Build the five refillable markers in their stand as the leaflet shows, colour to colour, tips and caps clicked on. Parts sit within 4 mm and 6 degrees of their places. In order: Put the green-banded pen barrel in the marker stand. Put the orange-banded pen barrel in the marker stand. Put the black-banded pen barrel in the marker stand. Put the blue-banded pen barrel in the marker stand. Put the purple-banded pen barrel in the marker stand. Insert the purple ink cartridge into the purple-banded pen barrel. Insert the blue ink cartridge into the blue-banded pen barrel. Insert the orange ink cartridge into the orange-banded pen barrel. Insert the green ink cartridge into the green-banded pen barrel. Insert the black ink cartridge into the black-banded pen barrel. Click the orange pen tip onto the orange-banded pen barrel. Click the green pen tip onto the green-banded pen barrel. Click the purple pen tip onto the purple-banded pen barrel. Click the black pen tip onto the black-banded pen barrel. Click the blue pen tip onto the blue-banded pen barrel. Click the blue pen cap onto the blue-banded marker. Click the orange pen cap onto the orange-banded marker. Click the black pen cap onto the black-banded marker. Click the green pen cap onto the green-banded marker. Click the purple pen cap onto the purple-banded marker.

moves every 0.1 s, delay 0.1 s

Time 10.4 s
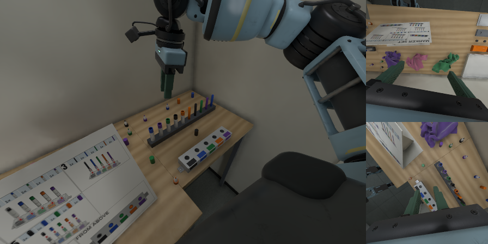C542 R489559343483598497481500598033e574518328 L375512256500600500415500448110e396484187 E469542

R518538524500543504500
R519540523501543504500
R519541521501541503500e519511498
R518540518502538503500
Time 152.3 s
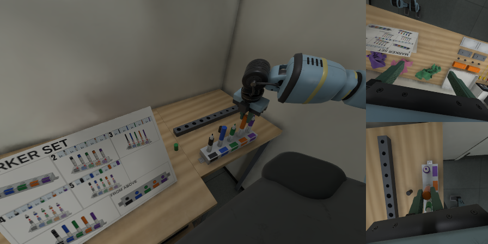C542 R567598358520597515563499422019e620540309 L375512256500600500415500448110e396484187 E469542

R500508501
hold
R500501500
hold
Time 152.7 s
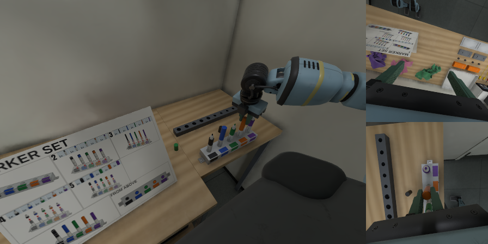C542 R567600359521597515563499422019e620540309 L375512256500600500415500448110e396484187 E469542

R500501500500500500515
hold
hold
hold
R500498500
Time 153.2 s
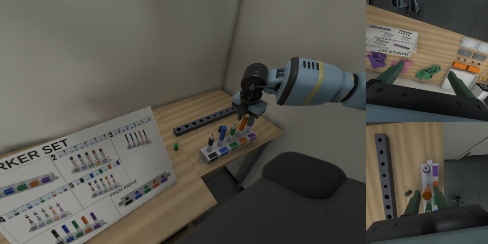C542 R567601358521597515563499422034e620540309 L375512256500600500415500448110e396484187 E469542

R500488500
R499478501
R494473505500496500500
R489475509499490500500
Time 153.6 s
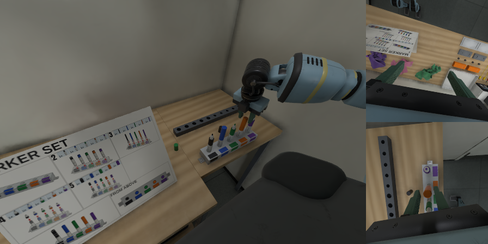C542 R567596359520597515563499422034e620539309 L375512256500600500415500448110e396484187 E469542

R488484511498481500500
R490493510497472500500
R490498509497467500500
R489499510497467501500e497495501
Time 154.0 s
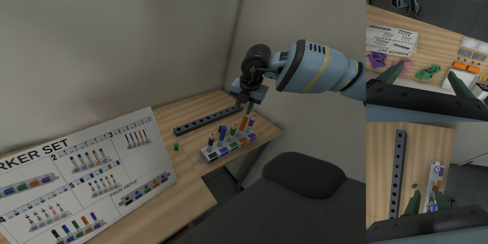C542 R562588363515597518585497447034e618537311 L375512256500600500415500448110e396484187 E469542

R487501511497467501500
R486503512498466501500
R487507510497466501500
R488508509497467501500
